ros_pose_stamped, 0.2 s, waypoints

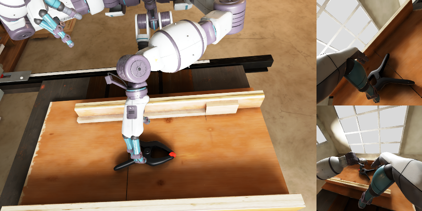R 666 -211 390, 0 64 -77, 100 0 0, 85, tips 21 -14 152, 22 129 153, 9 54 93. L 947 -16 130, 4 18 -98, -98 18 -1, 119, tips 21 14 152, 30 -130 153, 6 -130 154. Camera 1292 92 814, -57 -6 -82, 2 100 -9
right_pose: {position: {x: 0.6656, y: -0.2110, z: 0.3904}, orientation: {x: -0.663, y: -0.666, z: -0.243, w: 0.241}}
right_gripper: {position: 0.0851}
right_thumb: {thumb_x: 0.0213, thumb_y: -0.0137, thumb_z: 0.1519}
right_index: {index_x: 0.0219, index_y: 0.1294, index_z: 0.1528}
right_middle: {middle_x: 0.0087, middle_y: 0.0543, middle_z: 0.0931}
left_pose: {position: {x: 0.9472, y: -0.0162, z: 0.1296}, orientation: {x: -0.638, y: 0.764, z: 0.056, w: 0.072}}
left_gripper: {position: 0.1190}
left_thumb: {thumb_x: 0.0213, thumb_y: 0.0142, thumb_z: 0.1517}
left_index: {index_x: 0.0302, index_y: -0.1300, index_z: 0.1531}
left_middle: {middle_x: 0.0061, middle_y: -0.1301, middle_z: 0.1545}

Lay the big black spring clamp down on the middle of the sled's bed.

right_pose: {position: {x: 0.6660, y: -0.2107, z: 0.3904}, orientation: {x: -0.663, y: -0.666, z: -0.243, w: 0.241}}
right_gripper: {position: 0.0856}
right_thumb: {thumb_x: 0.0217, thumb_y: -0.0139, thumb_z: 0.1518}
right_index: {index_x: 0.0219, index_y: 0.1295, index_z: 0.1531}
right_middle: {middle_x: 0.0088, middle_y: 0.0548, middle_z: 0.0923}
left_pose: {position: {x: 0.9241, y: -0.0168, z: 0.1688}, orientation: {x: -0.638, y: 0.765, z: 0.058, w: 0.071}}
left_thumb: {thumb_x: 0.0215, thumb_y: 0.0143, thumb_z: 0.1519}
left_index: {index_x: 0.0301, index_y: -0.1303, index_z: 0.1532}
left_middle: {middle_x: 0.0062, middle_y: -0.1301, middle_z: 0.1545}
